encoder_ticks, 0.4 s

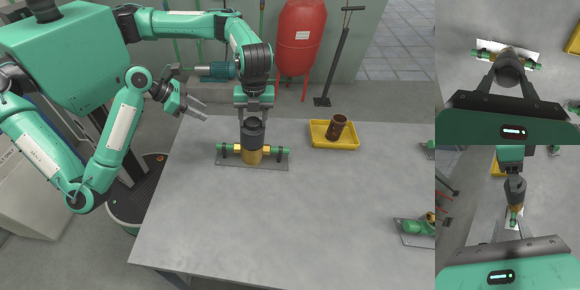R joints 51 7 -49 117 -148 94 29, 554 91 229, 54 49 -68, 67 -74 1, 42. L joints 87 29 -79 78 -95 99 167, 693 165 191, 0 0 -100, 88 48 0, 59. Torso joints 653. Base. Camera 937 -292 673, -44 50 -75, 81 58 -9
2633,2127,1492,3380,366,3121,2374,42,3036,2375,1152,2936,964,3172,3950,59,653,0,0,2048

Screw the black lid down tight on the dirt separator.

2633,2127,1492,3380,367,3121,2374,42,3035,2374,1152,2934,965,3172,3950,37,653,0,0,2048
